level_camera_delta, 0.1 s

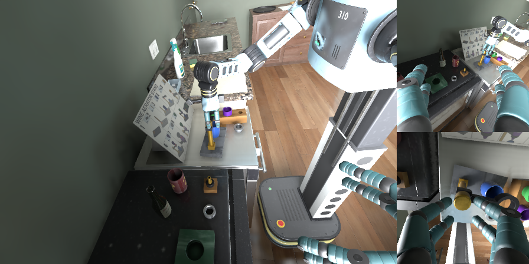R -13 493 592, 0 100 0, 0 0 100, 33, tips 18 -25 131, 19 25 131, -19 24 131, -19 -24 131. L 148 277 111, -63 36 68, 70 -11 71, 112, tips 19 66 131, 19 -66 131, -19 -66 131, -19 66 131. Base. Camera 677, -10 67 73, 99 15 0

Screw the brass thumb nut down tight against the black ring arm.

R496499512500428500501t501500500i500500500m500501500r500500500 L500500500500500500500 B500500500
